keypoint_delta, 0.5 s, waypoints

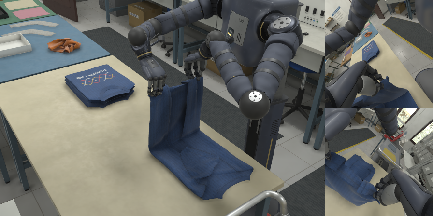R -16 686 1197, 0 100 0, 61 0 -79, 2, tips 15 34 125, 22 52 126, 2 50 127, -13 48 122, -28 49 109. L 145 686 1324, 1 100 0, 61 0 -79, 0, tips 14 -37 125, 22 -53 126, 1 -51 125, -13 -47 122, -27 -49 109. Base. Camera 1783, 0 54 84, 100 0 0

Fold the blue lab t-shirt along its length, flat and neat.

R487500523504500497498500504t505544477i496474487m503486492r500499500l500500500 L494500515499499499501499500t506458476i497525488m504512493r500501500l500500500 B500500534
